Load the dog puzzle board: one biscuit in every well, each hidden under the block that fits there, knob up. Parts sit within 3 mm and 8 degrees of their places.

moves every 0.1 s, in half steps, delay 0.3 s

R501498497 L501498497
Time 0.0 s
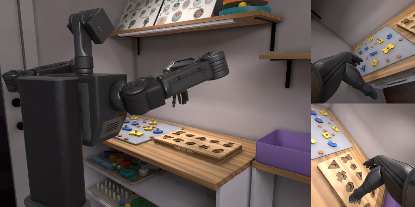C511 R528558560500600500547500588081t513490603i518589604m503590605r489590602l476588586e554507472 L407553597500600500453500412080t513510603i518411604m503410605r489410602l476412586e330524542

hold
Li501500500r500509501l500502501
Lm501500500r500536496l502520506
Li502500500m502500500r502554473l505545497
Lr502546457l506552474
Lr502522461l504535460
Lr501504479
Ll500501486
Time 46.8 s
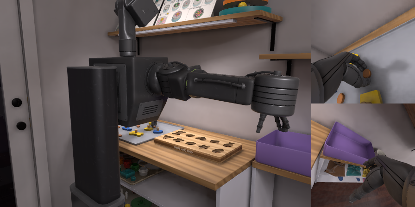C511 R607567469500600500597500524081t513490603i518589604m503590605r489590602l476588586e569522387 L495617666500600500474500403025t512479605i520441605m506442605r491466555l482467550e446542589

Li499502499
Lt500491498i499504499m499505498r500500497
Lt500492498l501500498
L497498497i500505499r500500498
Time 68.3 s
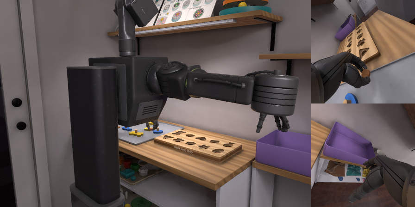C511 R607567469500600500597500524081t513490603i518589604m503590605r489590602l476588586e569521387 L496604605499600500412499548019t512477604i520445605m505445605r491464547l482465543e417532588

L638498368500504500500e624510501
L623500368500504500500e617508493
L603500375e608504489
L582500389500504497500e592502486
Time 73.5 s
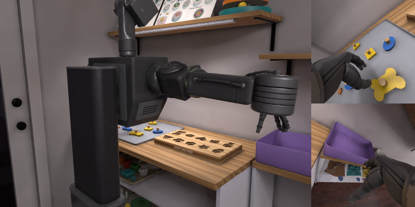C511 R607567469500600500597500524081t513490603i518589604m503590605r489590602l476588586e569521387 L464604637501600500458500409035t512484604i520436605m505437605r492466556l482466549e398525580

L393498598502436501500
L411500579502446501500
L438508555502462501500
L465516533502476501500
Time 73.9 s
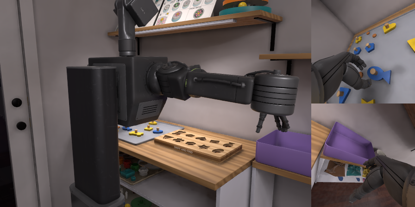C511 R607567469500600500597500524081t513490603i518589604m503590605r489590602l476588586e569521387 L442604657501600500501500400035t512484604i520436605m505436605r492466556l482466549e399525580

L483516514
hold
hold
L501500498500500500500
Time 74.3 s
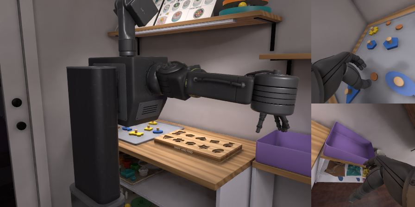C511 R607567469500600500597500524081t513490603i518589604m503590605r489590602l476588586e569521387 L432606666500600500522500402035t512484604i520436605m505436605r492466556l482466549e403528583

hold
hold
hold
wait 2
L503498497
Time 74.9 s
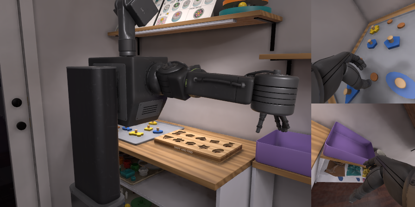C511 R607567469500600500597500524081t513490603i518589604m503590605r489590602l476588586e569521387 L431607666500600500523500403035t512484604i520436605m505436605r492466556l482466549e405529583

hold
hold
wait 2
L500514497
L500532497
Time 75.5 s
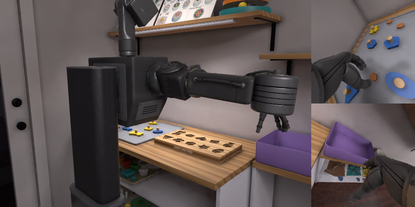C511 R607567469500600500597500524081t513490603i518589604m503590605r489590602l476588586e569521387 L432607666500600500523500403035t512484604i520436605m505436605r492466556l482466549e405529584

L500546497
L498550499t501498500i500503500m500503500l501501501
L498542499t501496500i500506500m500505500
L498532499m500505500
L500518497t500496500i500506500m500505500
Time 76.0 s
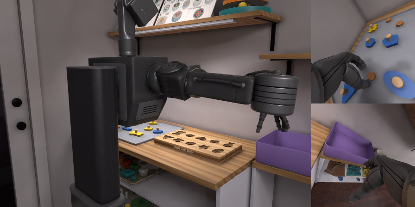C511 R607567469500600500597500524081t513490603i518589604m503590605r489590602l476588586e569521387 L432611666500600500523500403035t512484604i520436605m505436605r492466556l482466549e407530584

Lt500496500i500505500m500505500
hold
Lt500496500
Lt500497499i500503499m500501499l500500499
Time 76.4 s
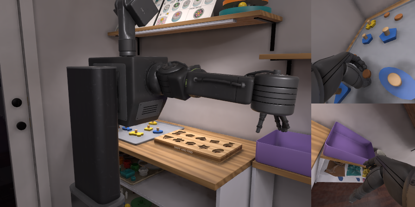C511 R607567469500600500597500524081t513490603i518589604m503590605r489590602l476588586e569521387 L432617666500600500523500403026t513481604i520442605m505442605r492466556l482467550e409534585

Lt500493498i499505498m500503498r500500498l500500498
Lt501489497i499507498m500505498
L498498499i499505498r500500497l501500498
L498488499i499506499l501500498
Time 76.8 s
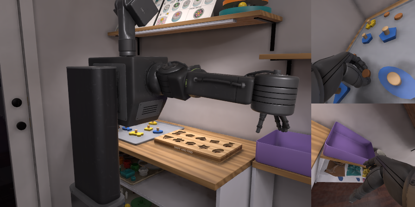C511 R607567469500600500597500524081t513490603i518589604m503590605r489590602l476588586e569521387 L432617666500600500523500403021t513479604i520445605m505445605r492466556l482467550e409534585

L498472499r500500498
L508450491500502500500m499505499r500500498l500500498
L523432475500508500500r500500498l500500498
L551432451500516500500
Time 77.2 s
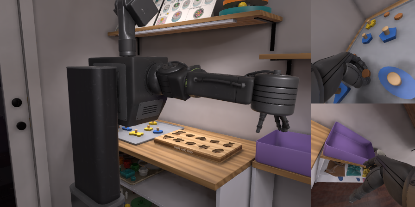C511 R607567469500600500597500524081t513490603i518589604m503590605r489590602l476588586e569521387 L432617666500600500523500403020t513478604i520445605m506446605r492466553l483467547e409534585

L581446424500526500500r500500498l500499498
L606468401500534500500
L623484386498540499500
L631494377498542499500m500504498r500499498l500499499e496492499
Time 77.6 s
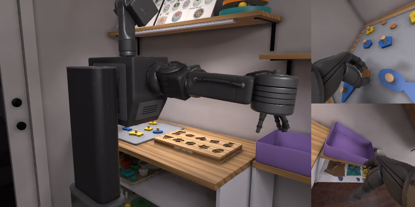C511 R607567469500600500597500524081t513490603i518589604m503590605r489590602l476588586e569521387 L437607662500600500518500402019t513478604i520446605m505446605r492466551l482467545e404529583

L635498375498544499500e511500506
L637498372498544499500t501490498l500499499e521504512
L636500371498546499500r500499499l500499499
L636500371498546499500
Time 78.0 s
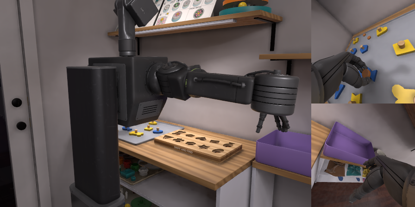C511 R607567469500600500597500524081t513490603i518589604m503590605r489590602l476588586e569521388 L456604644500600501497501400019t513478604i520446605m505446605r492466549l482466544e400526581

L636500371498546499500
L637500372498544499500
L636500374498544499500t501491498i499505499m500503499r499499499e579526530
L631500377498542499500
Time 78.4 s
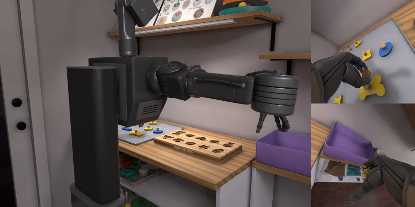C511 R607567469500600500597500524081t513490603i518589604m503590605r489590602l476588586e569521388 L478604624500600501472501404019t513478604i520446605m505446605r492465547l482465543e404527583

L623498384500542500500t500492498
L608500395500536500500m500502499
L593500410500532500500t500493498i500504498
L568510434498522499500
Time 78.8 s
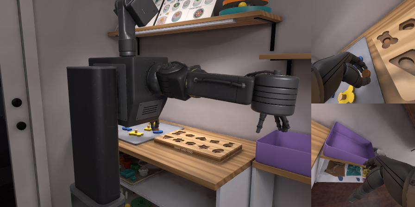C511 R607567469500600500597500524081t513490603i518589604m503590605r489590602l476588586e569521388 L500604604500600500450500413020t513478604i520446606m505446605r491464547l482465543e415532588

L540522461498514499500r500500501
L517528483t501490498i499505499m500504499
L504524495t501489498i499506499
L499518502m500505499r500500499
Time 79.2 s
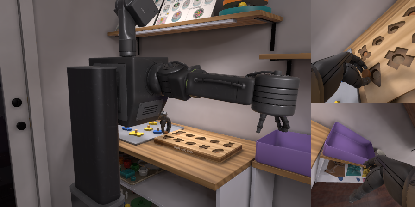C511 R607567468500600500597500524081t513490603i518589604m503590605r489590602l476588586e569521387 L515605590500600500436500423020t512478604i520446605m505446605r491464547l482465543e429537590

L497512500i499507498
hold
L498502499t501491498i499506499
Lt501492498i499505499m500503499
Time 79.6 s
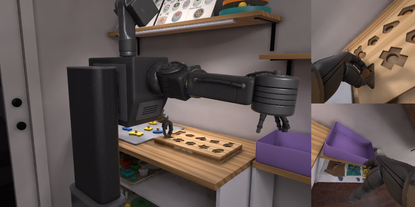C511 R607567468500600500597500524081t513490603i518589604m503590605r489590602l476588586e569522387 L516609589500600500435500424019t512478604i520445605m505446605r491464547l482465543e431540589

Lt501493499i499504499
Lt501495499m501502499r500500501l500501501
Lt501496499i499503499r500500502l501501502
Lt501496499m500501499r500501503
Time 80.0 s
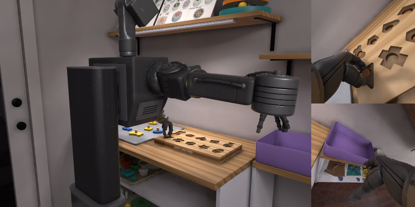C511 R607567468500600500597500524081t513490603i518589604m503590605r489590602l476588586e569522387 L516610589500600500435500424020t512478604i520446606m505446605r491464547l482465543e431540589

Li500502499m500501500l501501502
L497500500t501493498i500503499e503494503
L496500502t501490498i500505499m500503499
Lt501492498i499505499r500499499l500499499
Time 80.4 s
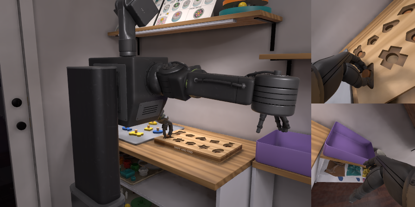C511 R607567468500600500597500524081t513490603i518589604m503590605r489590602l476588586e569522387 L516610589500600500435500424021t512479604i520446605m505446605r491465549l482466544e431540589

Lr500499498
hold
hold
Lt500496499i500502499m500502499
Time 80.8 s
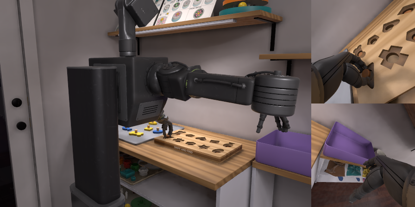C511 R607567468500600500597500524081t513490603i518589604m503590605r489590602l476588586e569522387 L516610589500600500435500424020t513478604i520445606m505445605r491465550l482466545e431539590

Lt500499500i501500500m500500501r500500501
Lt500501500i500499500m500499500
Lt500502500i500498500m500498500
Lt500502500i499497500m500497499
Lt500502500
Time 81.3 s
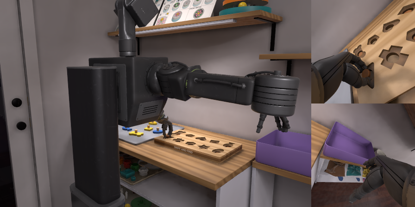C511 R607567468500600500597500524081t513490603i518589604m503590605r489590602l476588586e569522387 L516610589500600500435500424021t513479604i520445605m505445605r491464548l482465544e431539590

Li500497500m500497500r500501501l500500501
Lt501500500r500500502l500501503
L498488499t501500500i500498500m500498500r500502505
L497470500r500501504l500500503
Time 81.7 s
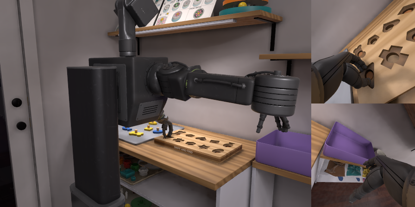C511 R607567468500600500597500524081t513490603i518589604m503590605r489590602l476588586e569522387 L516610589500600500435500424026t512481604i520442606m505442605r491464549l482465544e431539590

L492462519500488500500r500501503l500500501
L480468556500470500500t499500500r500500502l500500501
L468480598500448500500l500500501
L457490633500430500500e497486503
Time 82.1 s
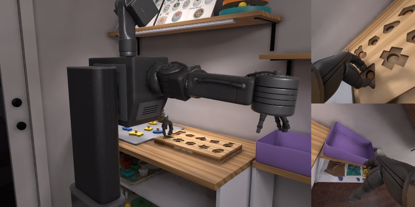C511 R607567468500600500597500524081t513490603i518589604m503590605r489590602l476588586e569522387 L516607589500600500435500424028t513481604i520440605m505440605r492466554l482466547e431539590

L452496652500420500500
L449496658500416500500
L453498648503420500500
L457498630503430500500
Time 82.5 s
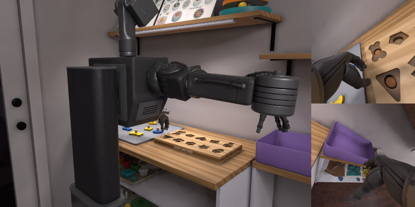C511 R607567468500600500597500524081t513490603i518589604m503590605r489590602l476588586e569522387 L511604605500600499459499409029t512481604i520440606m505440605r492466555l481466548e429536590

L467504600503446500500
L476512566502464501500
L486516535502478501500
L493512515
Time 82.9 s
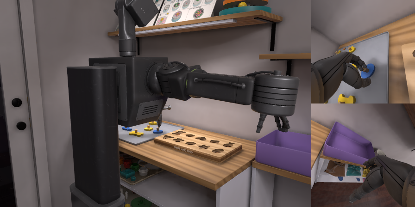C511 R607567469500600500597500524081t513490603i518589604m503590605r489590602l476588586e569522387 L504604629500600499501499400029t512481604i520440606m505440605r492466555l481466549e432536590

hold
hold
hold
L498516499
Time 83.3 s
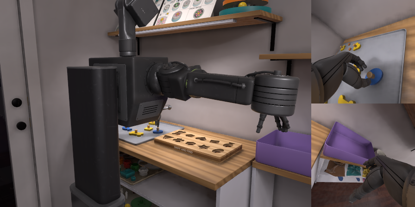C511 R607567468500600500597500524081t513490603i518589604m503590605r489590602l476588586e569522387 L502606635500600500514500401029t512481604i520440606m505440605r492466555l481466549e436538590

L500530500t500498500i500503500m500502500l501501502
L498538499t500492500i500509500m500508500
L498536499t500489500i500512500m500511500l501501501e513510497
L498524499t501496499i500502499m500502499
Lt500501500i500503499m500501500
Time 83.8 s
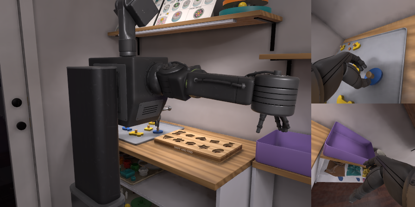C511 R607567468500600500597500524081t513490603i518589604m503590605r489590602l476588586e569522387 L502609635500600500514500401028t512481604i520440606m505440605r492466555l482466549e437539590

Lt500501500m500501500
Lt500496500i500505500m500504500
Lt501490498i499506499m500505499r500500498l500500498
Lt500499500i500502500m500503500r500500501l500500501
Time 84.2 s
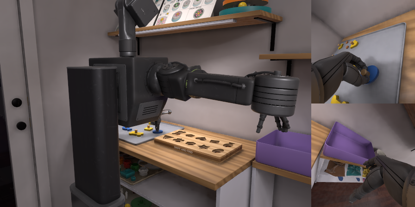C511 R607567468500600500597500524081t513490603i518589604m503590605r489590602l476588586e569522387 L502613635500600500514500401015t513474604i520447605m505446605r492466555l482467550e438540590

Lt500498499m500501499r500501500l500500501
Lt501493498i499503499m499503499r500500499l500500499
L498490499t501488496i499504498m499504498
L498474499r500500497l501500498
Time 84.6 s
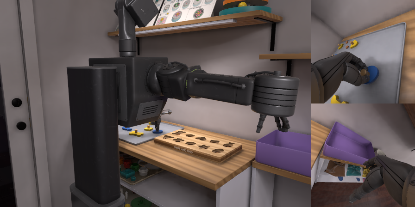C511 R607567468500600500597500524081t513490603i518589604m503590605r489590602l476588586e569522387 L502613635500600500514500401010t512473604i520450605m506450605r492466554l482467549e438540590

L505448497500504500500i499506498m500505498l501500498
L518426491500512500500t501491497r500500498
L546420479500530500500r500500498l500500498
L586434462498554499500r500500498l500500498
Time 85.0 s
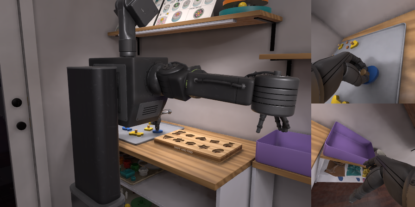C511 R607567469500600500597500524081t513490603i518589604m503590605r489590602l476588586e569522387 L502612635500600500514500401009t512472604i520450605m505450605r492466553l482467548e438540590

L617456444500574500500e540484505
L635478428500588500500r500500498l500500498e551492501
L641490414500596500500e561496499
L640496403498600499500e563500496
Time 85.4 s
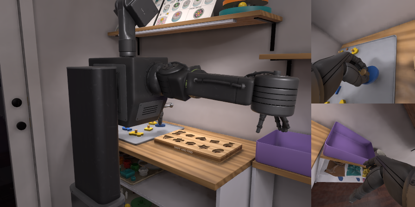C511 R607567468500600500597500524081t513490603i518589604m503590605r489590602l476588586e569522387 L509601633500600500500500400009t512472604i520451605m505450605r492467551l482467546e437536591

L633498392500600497500r500499498l500499499e568498494
L627498385500600497500
L618498377500600497500
L611498369498602499500
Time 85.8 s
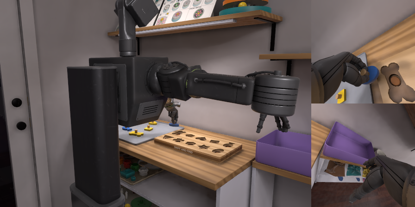C511 R607567468500600500597500524081t513490603i518589604m503590605r489590602l476588586e569522387 L531598620499600500451499413009t512472604i520451605m505450605r492467549l482467544e447535591

L601498363498602499500
L593498356500602497500r499499499l500499499
L583498350500600497500
L575498344500600497500e587510461
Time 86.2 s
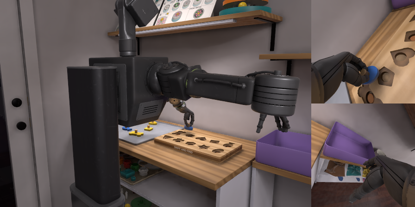C511 R607567468500600500597500524081t513490603i518589604m503590605r489590602l476588586e569521387 L551598601499600500412499453009t512472604i520451605m505450605r492466548l482466544e458534589

L565500338498600499500
L554498334498600499500
L541498334498598499500
L529498340498592499500
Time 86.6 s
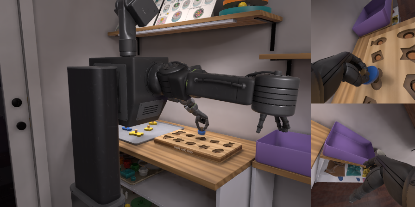C511 R607567468500600500597500524081t513490603i518589604m503590605r489590602l476588586e569522387 L566598578499600501400499507009t512472604i520451605m505450605r491465547l482465543e471536585

L519502355498582499500
L510506378498570499500
L503516412498550499500
L501526449498530499500
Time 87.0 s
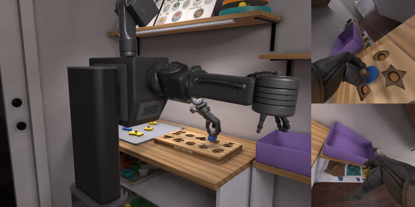C511 R608567468500600500597500524081t513490603i518589604m503590605r489590602l476588586e569522387 L574598551499600501419499559009t512472604i520451605m505450605r491465547l482465543e485540575

L498530477
L497526495e510508485
L496516499
L497510500
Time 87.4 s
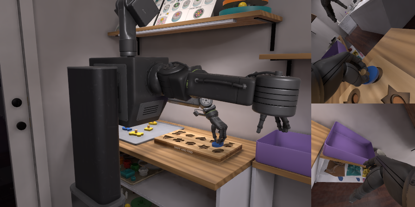C511 R608567468500600500597500524081t513490603i518589604m503590605r489590602l476588586e569522387 L576601534500600500442500581009t512472604i520451605m505450605r491465547l482465543e493543567

L497504500
hold
hold
hold
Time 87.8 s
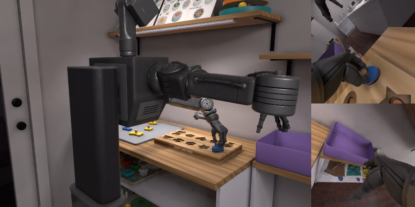C511 R607567468500600500597500524081t513490603i518589604m503590605r489590602l476588586e569521387 L576604534500600500444500583009t512472604i520451605m505450605r491465547l482465543e494544565

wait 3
L494498501
hold
hold
L497498500
hold
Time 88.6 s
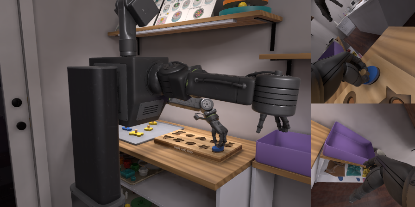C511 R607567468500600500597500524081t513490603i518589604m503590605r489590602l476588586e569521387 L576605534500600500443500582009t512472604i520451605m505450605r491465547l482465543e494545565

hold
L498500499500496500500
L497502497500492500500
L497504497500490500500
L497504497500492500500
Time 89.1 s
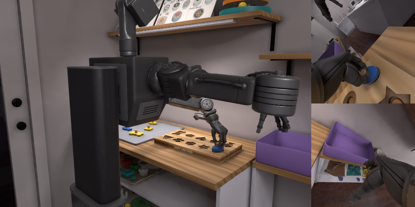C511 R607567468500600500597500524081t513490603i518589604m503590605r489590602l476588586e569521387 L576605534500600500443500582009t512472604i520451605m505450605r491465547l482465543e494545565

L498504499
L497506500
L497508500t500491498i499507498r500499500
L497510500
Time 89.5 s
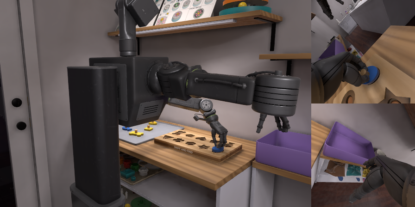C511 R607567468500600500597500524081t513490603i518589604m503590605r489590602l476588586e569521387 L576605533500600500440500580009t512472604i520451605m505450605r491465547l482465543e493545565

L496510499
L496510499
L497508500
L497504500
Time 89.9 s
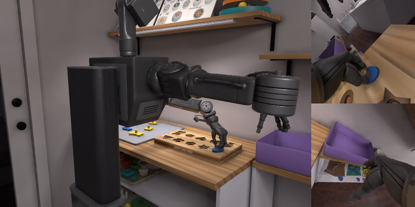C511 R607567468500600500597500524081t513490603i518589604m503590605r489590602l476588586e569521387 L576607533500600500439500579009t512473604i520452605m505451605r491464547l482465543e493546565

hold
Lt502490497i498505498
hold
hold
Lt501495499i500503499m500502499
